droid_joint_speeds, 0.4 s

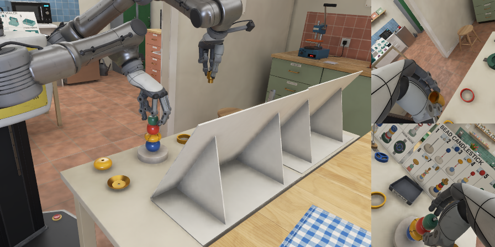R joints 96 18 -63 86 -122 97 -98, 576 154 134, 0 0 -100, 100 0 0, 45, tips 13 19 134, 25 81 136, 7 78 135, -11 43 71. L joints 128 45 -137 70 132 -107 157, 653 375 249, 1 0 -100, 72 -69 0, 20, tips 15 -29 134, 26 -65 136, 6 -65 135, -11 -47 60. Torso joints 637. Base. Camera 1055 -493 473, -45 80 -40, 86 51 5

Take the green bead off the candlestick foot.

[0.00, 0.00, 0.00, 0.00, 0.00, 0.00, 0.00, 0.71, 0.002, 0.012, 0.000, 0.000, -0.019, 0.000, 0.000, -0.016, 0.000, 0.000, 0.000, 0.000, 0.00, 0.00, 0.00, 0.00, 0.00, 0.00, 0.00, 0.95, 0.000, 0.000, 0.002, 0.000, 0.000, 0.000, 0.002, -0.003, 0.003, 0.000, 0.000, 0.000, 0.000, 0.000, 0.000, 0.000]
